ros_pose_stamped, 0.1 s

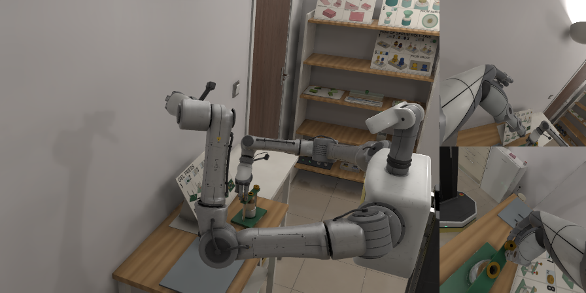R 646 -404 154, -1 -1 -100, -9 100 -1, 20, tips 16 32 133, 25 69 135, 7 69 134, -11 44 70. L 651 109 767, -4 -89 -45, -98 13 -16, 104, tips 9 10 133, 25 -112 135, 7 -113 135, -11 -113 131. Base. Camera 101 1242 1252, 34 -83 -44, -92 -39 3
right_pose: {position: {x: 0.6458, y: -0.4038, z: 0.1537}, orientation: {x: 0.046, y: -0.999, z: 0.006, w: 0.004}}
right_gripper: {position: 0.0203}
right_thumb: {thumb_x: 0.0156, thumb_y: 0.0322, thumb_z: 0.1334}
right_index: {index_x: 0.0254, index_y: 0.0685, index_z: 0.1353}
right_middle: {middle_x: 0.0067, middle_y: 0.0688, middle_z: 0.1339}
right_ring: {ring_x: -0.0109, ring_y: 0.0437, ring_z: 0.0696}
left_pose: {position: {x: 0.6513, y: 0.1087, z: 0.7674}, orientation: {x: 0.531, y: -0.666, z: 0.393, w: 0.347}}
left_gripper: {position: 0.1037}
left_thumb: {thumb_x: 0.0088, thumb_y: 0.0099, thumb_z: 0.1331}
left_index: {index_x: 0.0249, index_y: -0.1125, index_z: 0.1348}
left_middle: {middle_x: 0.0065, middle_y: -0.1126, middle_z: 0.1353}
left_ring: {ring_x: -0.0114, ring_y: -0.1133, ring_z: 0.1313}
base: {forward: 0.0000, left: 0.0000, turn_left: 0.000}

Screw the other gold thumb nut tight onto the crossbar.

right_pose: {position: {x: 0.6456, y: -0.4047, z: 0.1543}, orientation: {x: -0.206, y: -0.979, z: 0.000, w: -0.001}}
right_gripper: {position: 0.0041}
right_thumb: {thumb_x: 0.0186, thumb_y: 0.0632, thumb_z: 0.1214}
right_index: {index_x: 0.0234, index_y: 0.0516, index_z: 0.1293}
right_middle: {middle_x: 0.0057, middle_y: 0.0568, middle_z: 0.1289}
right_ring: {ring_x: -0.0109, ring_y: 0.0437, ring_z: 0.0666}
left_pose: {position: {x: 0.6510, y: 0.1081, z: 0.7676}, orientation: {x: 0.531, y: -0.665, z: 0.394, w: 0.347}}
base: {forward: 0.0000, left: -0.0001, turn_left: 0.000}
